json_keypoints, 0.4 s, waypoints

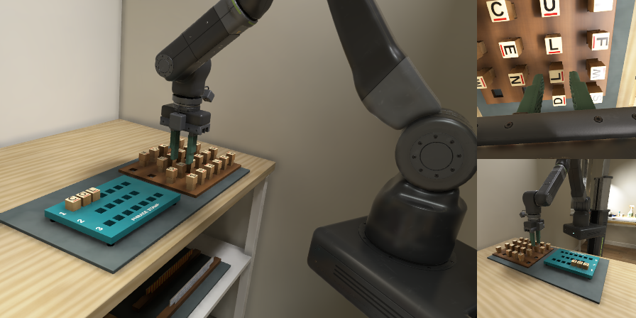R 544 217 70, 0 0 -100, -84 -55 0, 33. Base. Camera -258 613 403, 77 -54 -34, -53 -84 13
{"arm": {"points": [544.0, 216.9, 189.7, 565.8, 231.8, 69.7, 521.5, 203.0, 69.7]}, "base": [0.0, 0.0, 0.000]}

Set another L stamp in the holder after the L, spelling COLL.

{"arm": {"points": [542.7, 217.5, 167.6, 551.5, 223.6, 47.6, 534.7, 212.7, 47.5]}}
